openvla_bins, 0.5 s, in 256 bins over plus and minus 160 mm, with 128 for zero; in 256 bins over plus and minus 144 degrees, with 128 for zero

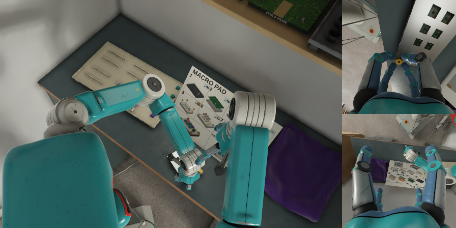R 136 98 736, -4 48 88, -26 -85 46, 126, tips 0 -73 123, 72 0 123, 0 72 123, -72 0 123. L 63 265 1235, -5 49 87, -11 -87 49, 21, tips 0 17 123, 17 0 123, 0 -17 123, -17 0 123. Base. Camera 1245, 4 -48 -88

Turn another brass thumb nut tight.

128 128 128 128 128 128 255 128 128 128 128 128 128 128 128 128 128 128 128 129 128 127 128 128 128 23 128 124 128 125 128 128 128 131 128 131 128 128 128 128 128
